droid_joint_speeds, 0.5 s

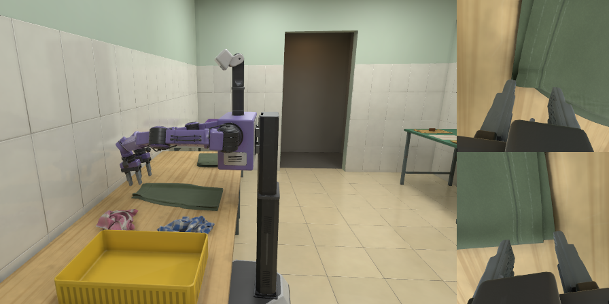R joints 80 8 94 47 -54 -111 -18, 601 -58 84, -17 6 -98, 98 6 -16, 49. L joints 94 13 67 57 -37 -93 -20, 593 83 85, -15 -8 -99, -99 -7 15, 41. Torso joints 729. Base. Camera -112 1480 616, 14 -96 -24, -99 -14 -1

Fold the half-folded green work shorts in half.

[-0.02, -0.01, -0.01, -0.04, -0.03, 0.04, -0.04, 0.48, -0.04, -0.02, -0.01, -0.04, -0.02, 0.03, -0.03, 0.57, 0.000, 0.000, 0.000, 0.000]
